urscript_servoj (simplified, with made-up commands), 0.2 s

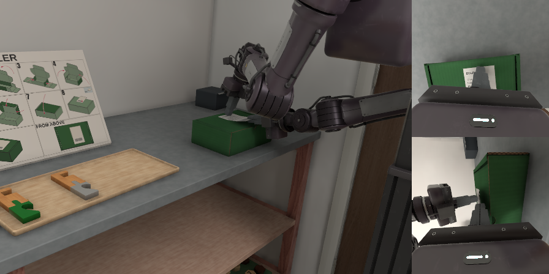R joints -35 -6 -35 102 40 13 79, 400 -60 91, 96 -14 -24, -24 0 -97, 0. L joints 21 -2 -47 85 -3 -88 39, 499 -65 92, 33 0 -94, -20 -98 -7, 0. Torso joints 815. Base. Camera -251 943 422, 61 -73 -32, -75 -66 8
right: servoj([-0.6125, -0.0992, -0.6195, 1.7764, 0.6925, 0.2222, 1.3795])
right: rq_move(255)
left: servoj([0.3701, -0.0300, -0.8250, 1.4892, -0.0590, -1.5300, 0.6727])
left: rq_move(255)
set_torso([0.815])
set_base([0.000, 0.000, 0.0000])

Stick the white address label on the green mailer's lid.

right: servoj([-0.6130, -0.0995, -0.6206, 1.7789, 0.6930, 0.2199, 1.3765])
right: rq_move(236)
left: servoj([0.3681, -0.0324, -0.8231, 1.4737, -0.0609, -1.5200, 0.6706])
